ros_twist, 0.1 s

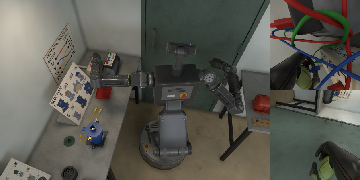R 360 -422 966, 82 -31 -47, 35 94 0, 8, tips 17 31 106, 18 64 108, 7 43 74, -10 41 66, -22 39 59. L 511 645 933, 55 67 -49, -78 62 -2, 0, tips 19 -37 106, 18 -59 108, 6 -45 63, -10 -43 56, -22 -42 50. Base. Camera -849 276 2220, 61 0 -80, -4 -100 -3

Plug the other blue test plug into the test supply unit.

right_twist: {linear: {x: 0.000, y: 0.000, z: 0.000}, angular: {x: 0.00, y: 0.00, z: 0.00}}
right_gripper: {position: 0.008}
right_thumb: {thumb_x: 0.000, thumb_y: 0.000, thumb_z: 0.000}
right_index: {index_x: 0.000, index_y: 0.000, index_z: 0.000}
right_middle: {middle_x: 0.000, middle_y: 0.000, middle_z: 0.000}
right_ring: {ring_x: 0.000, ring_y: 0.000, ring_z: 0.000}
right_little: {little_x: 0.000, little_y: 0.000, little_z: 0.000}
left_twist: {linear: {x: 0.000, y: 0.004, z: -0.024}, angular: {x: 0.12, y: -0.02, z: -0.03}}
left_gripper: {position: 0.000}
left_thumb: {thumb_x: 0.000, thumb_y: 0.000, thumb_z: 0.000}
left_index: {index_x: 0.000, index_y: 0.000, index_z: 0.000}
left_middle: {middle_x: 0.000, middle_y: 0.000, middle_z: 0.000}
left_ring: {ring_x: 0.000, ring_y: 0.000, ring_z: 0.000}
left_little: {little_x: 0.000, little_y: 0.000, little_z: 0.000}
cmd_vel: {linear: {x: 0.000, y: 0.000}, angular: {z: 0.00}}
